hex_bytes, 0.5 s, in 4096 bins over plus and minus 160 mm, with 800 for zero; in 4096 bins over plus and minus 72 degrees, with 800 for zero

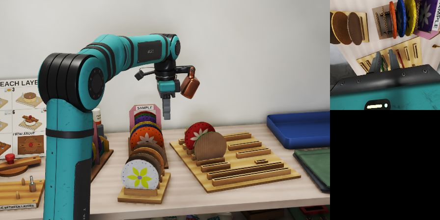R -12 534 1540, 0 100 0, -11 0 99, 22. Camera 716, -1 32 95, 100 3 0

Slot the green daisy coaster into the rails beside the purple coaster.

2B768C9267FE7FD737CC9
